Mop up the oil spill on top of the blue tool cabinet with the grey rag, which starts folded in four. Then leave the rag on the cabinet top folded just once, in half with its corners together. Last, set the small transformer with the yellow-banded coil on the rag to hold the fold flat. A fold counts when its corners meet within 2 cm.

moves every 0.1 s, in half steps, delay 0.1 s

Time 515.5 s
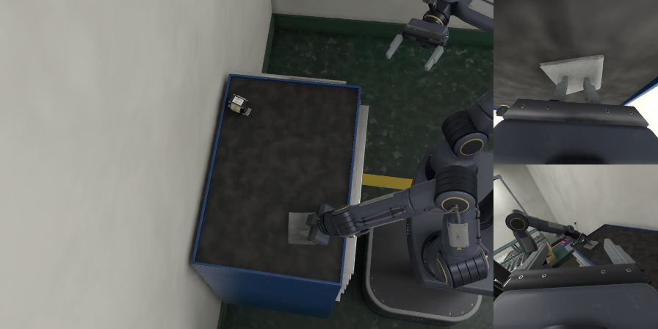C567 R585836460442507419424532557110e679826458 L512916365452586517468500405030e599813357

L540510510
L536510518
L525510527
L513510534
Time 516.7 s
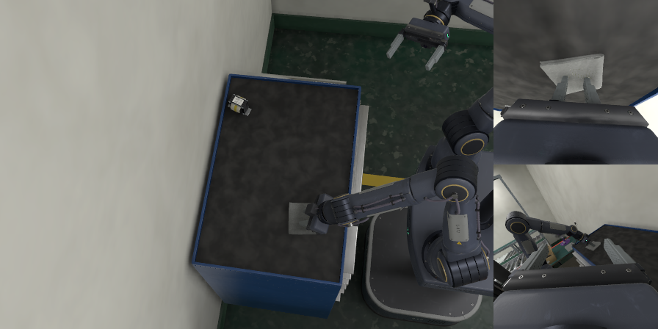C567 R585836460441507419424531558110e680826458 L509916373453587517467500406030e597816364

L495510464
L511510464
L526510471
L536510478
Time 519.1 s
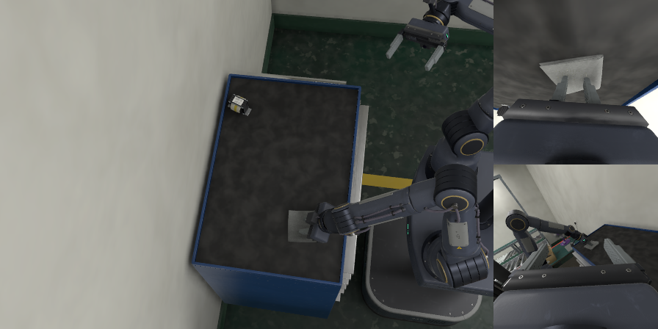C567 R585836460441507419424532557110e679826458 L510916367452586517467500406030e597814359

L518510491
L533510492
L541510498
L541510506
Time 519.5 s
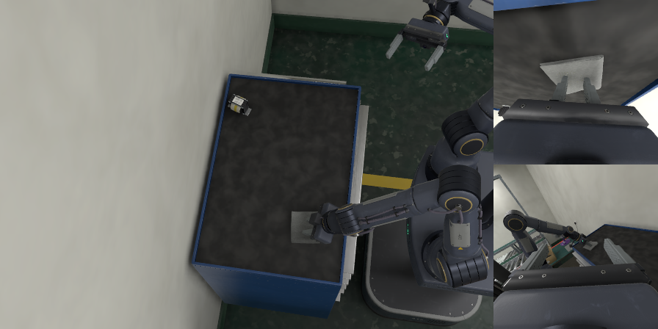C567 R585836460441507419424532557110e680826458 L514916367452586517468500405030e601813358

L535510516
L527510524
L512510532
L498510533
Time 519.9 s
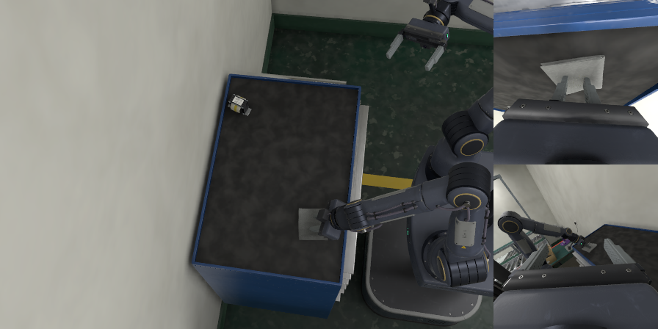C567 R585836460441507419424531557110e679826458 L519916371452586516468500405030e605813361

L485510529
L474510519
L465510509
L463510499
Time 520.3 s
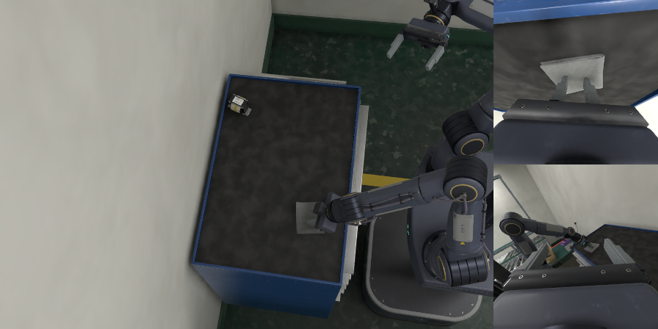C567 R585836460441507419425531558110e680826458 L515916375453587516467500405030e602816365

L465510486
L469510477
L482510470
L497510464
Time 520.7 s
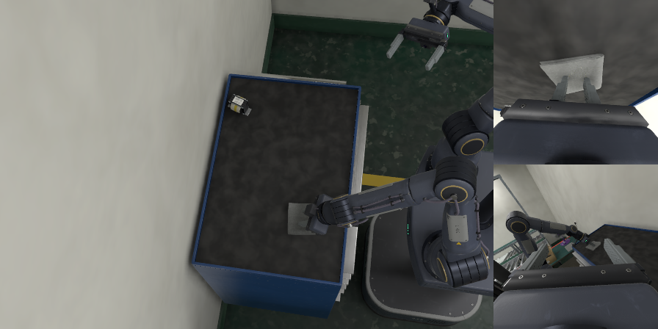C567 R585836460441507419424531557110e680826458 L509916372453587517467500406030e597816363

L514510465
L526510473
L537510482
L541510492
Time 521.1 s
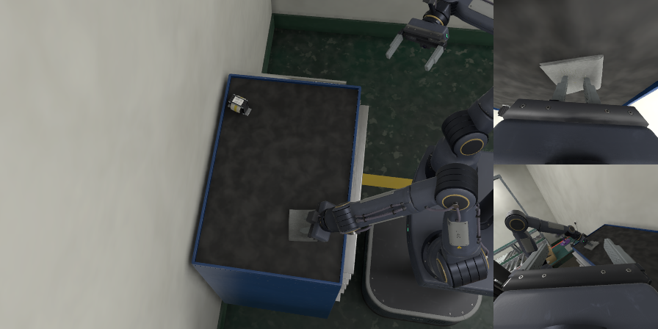C567 R585836460442507419424532557110e679826458 L512916368452586517467500405030e598814359

L540510504
L536510513
L527510524
L516510531
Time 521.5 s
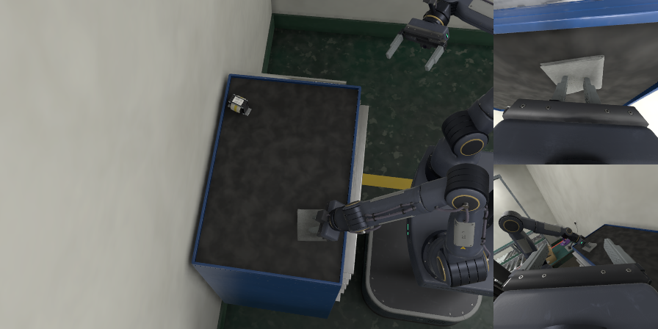C567 R585836460441507419424532557110e679826458 L518916369452586516468500405030e603813359

L502510531
L487510528
L474510519
L466510513
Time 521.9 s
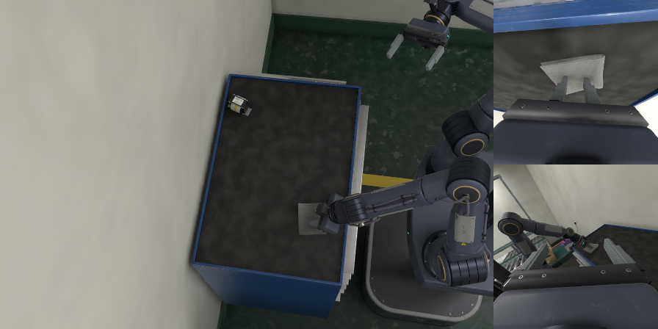C567 R585836460441507419425531558110e680826458 L517916375452587516468500405030e604815365

L465510499e468514512
L464510489
L471510476
L482510470
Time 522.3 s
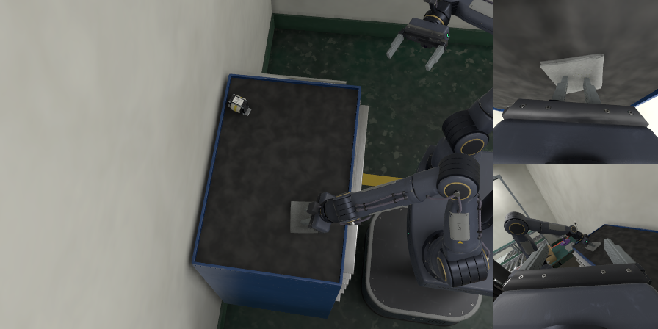C567 R585836460441507419424531558110e680826458 L511916375453587516467500406030e600817366

L495510464
L512510466
L526510473
L535510483
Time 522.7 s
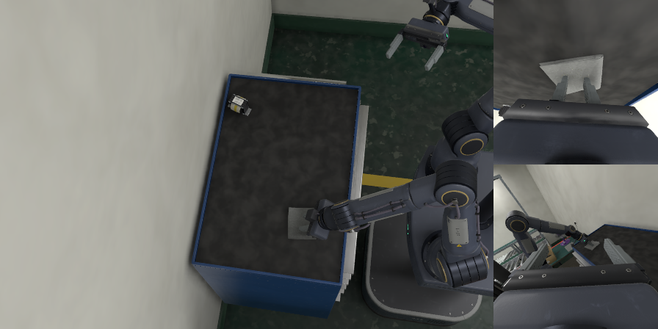C567 R585836460441507419424532557110e679826458 L511916369452586517467500405030e599815360

L540510494
L540510504
L535510514
L529510524
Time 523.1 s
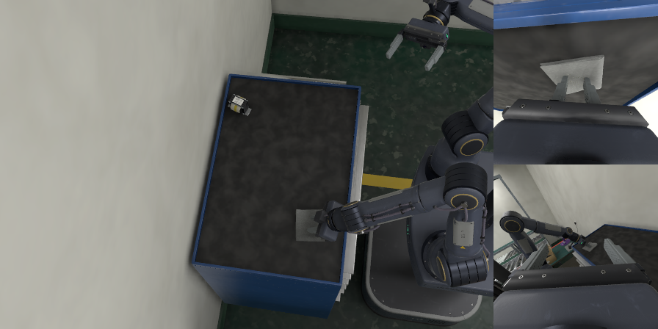C567 R585836460441507419424532557110e679826458 L517916369452586516468500405030e603813359

L516510529
L500510531
L484510527
L476510521
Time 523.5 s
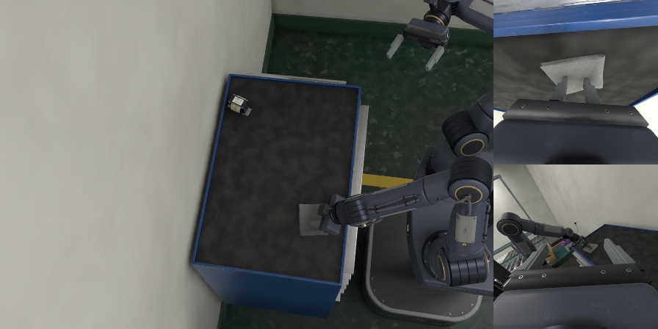C567 R585836460441507419424531558110e680826458 L518916374452586516468500405030e606815365

L480510511
hold
hold
hold
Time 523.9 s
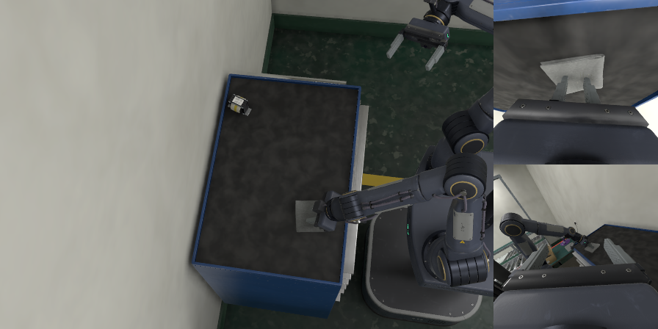C567 R585836460441507419425531558110e680826458 L516916376453587516467500405030e604816366

L483510498
L472510495
L465510486
L471510476
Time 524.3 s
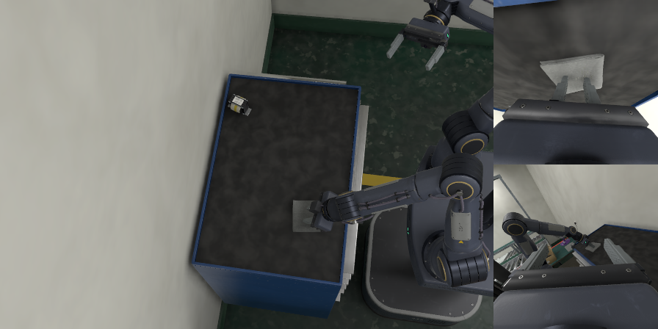C567 R585836460441507419424531558110e679826458 L512916375453587516467500406030e601817366

L486510469
L499510465
L516510467
L527510475
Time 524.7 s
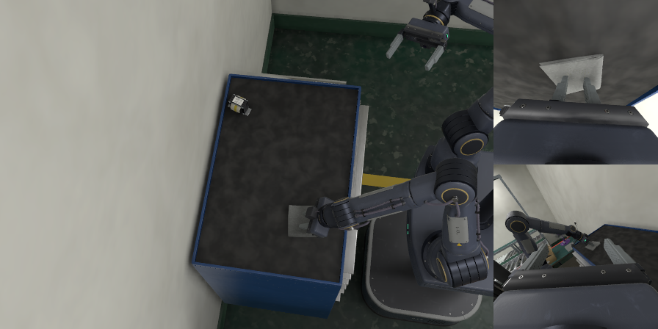C567 R585836460441507419424532557110e680826458 L511916370452586517467500406030e599815362

L535510485
L538510496
L539510507
L536510518
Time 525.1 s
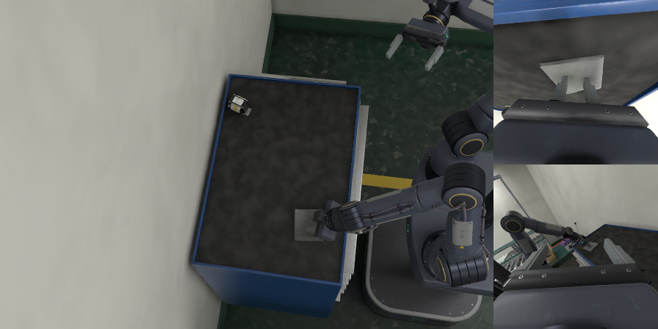C567 R585836460441507419424532557110e679826458 L517916369452586516468500405030e604813360

L523510525
L510510531
L495510530
L482510525
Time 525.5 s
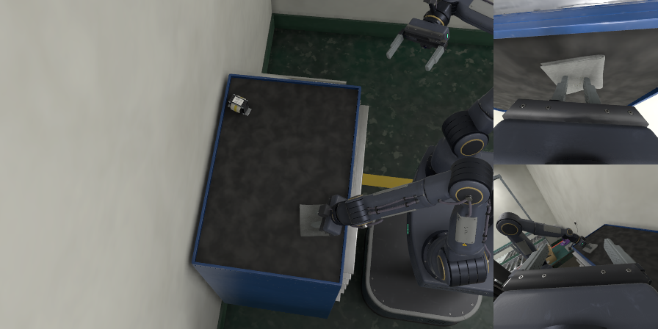C567 R585836460441507419424531558110e680826458 L519916374452586516468500405030e606815364

L470510514
L466510505
L465510492
L467510484
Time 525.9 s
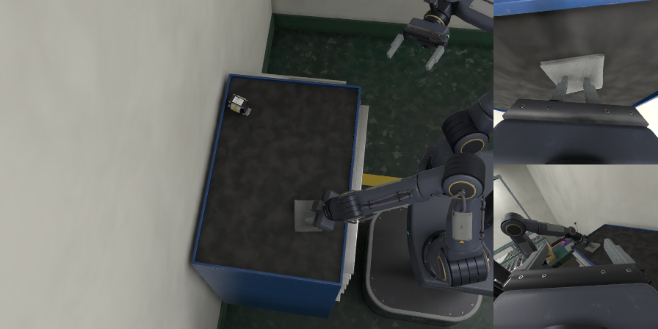C567 R585836460441507419425531558110e680826458 L514916376453587516467500405030e602817367

L479510472
L492510467
L508510467
L522510472
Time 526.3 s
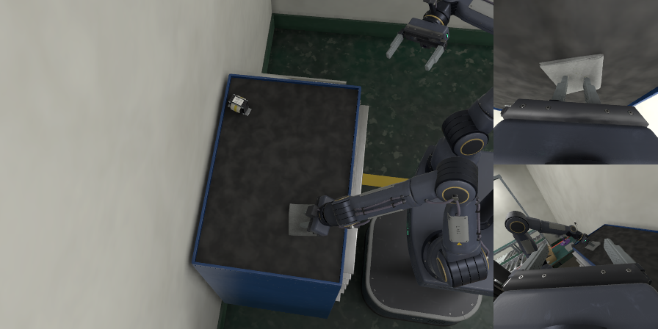C567 R585836460441507419424532557110e680826458 L511916371452586517467500406030e599815362

L532510481
L537510493
L538510503
L536510511
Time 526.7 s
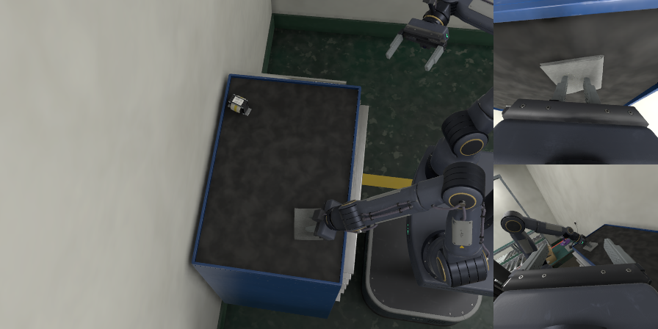C567 R585836460441507419424532557110e679826458 L517916370452586516468500405030e603813360

L526510522
L516510529
L501510529
L486510526
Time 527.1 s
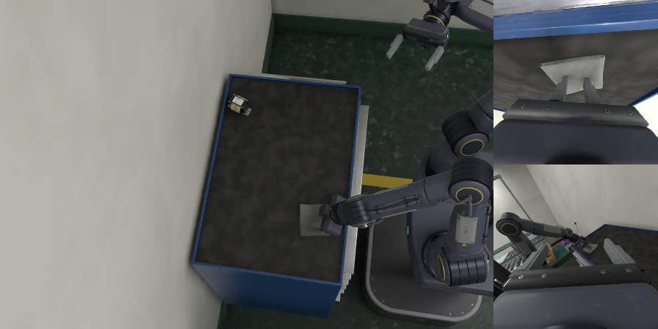C567 R585836460441507419424531557110e679826458 L520916373452586516468500405030e607814363

L475510517
L467510508
L466510496
L468510488
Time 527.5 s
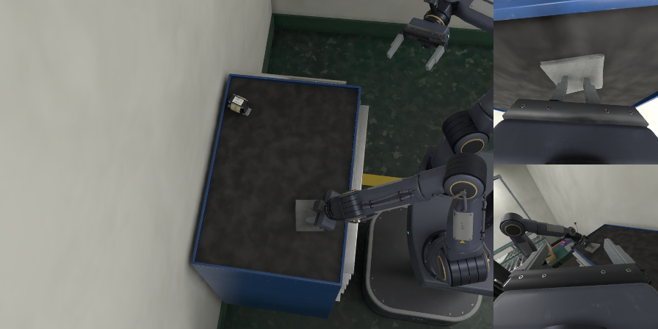C567 R585836460441507419425531558110e680826458 L514916376453587516467500406030e603816367

L475510475
L487510466
L504510466
L519510470
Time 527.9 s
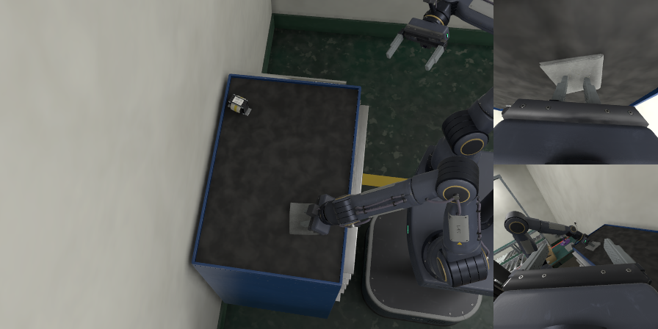C567 R585836460441507419424532557110e680826458 L512916372452586517467500406030e600815363

L530510480
L537510491
L537510501
L535510510
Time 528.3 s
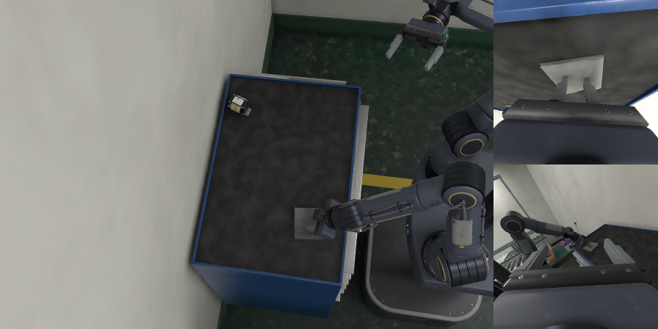C567 R585836460441507419424532557110e679826458 L517916370452586516468500405030e604813360

L525510508
hold
L508510500
hold
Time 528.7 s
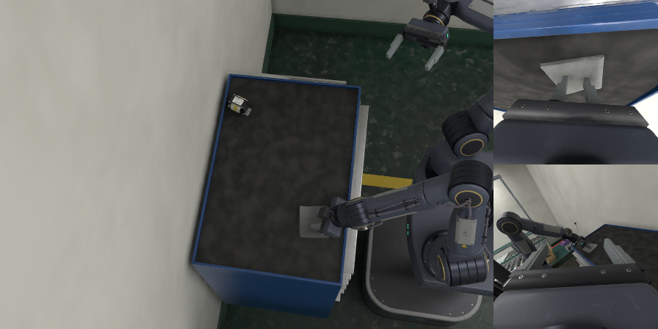C567 R585836460441507419424532557110e679826458 L519916371452586516468500405030e606813361

L507510502
L509510512
L510510524
L499510529
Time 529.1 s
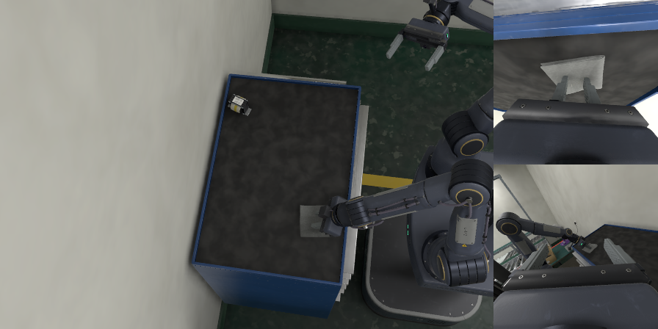C567 R585836460441507419424531558110e679826458 L520916373452586516468500405030e607814363

L486510526
L473510517
L467510508
L466510496
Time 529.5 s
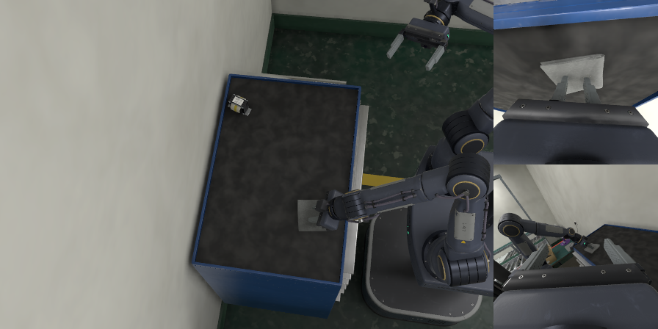C567 R585836460441507419425531558110e680826458 L516916377453587516467500405030e605816367

L467510486
L477510475
L490510468
L506510467
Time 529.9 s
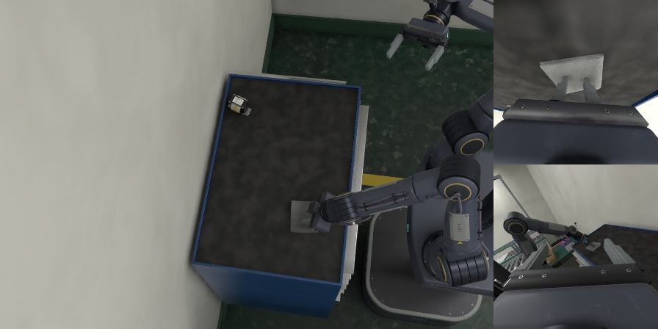C567 R585836460441507419424532557110e680826458 L512916374453586517467500406030e600816364

L520510472
L530510482
L537510491
L538510503
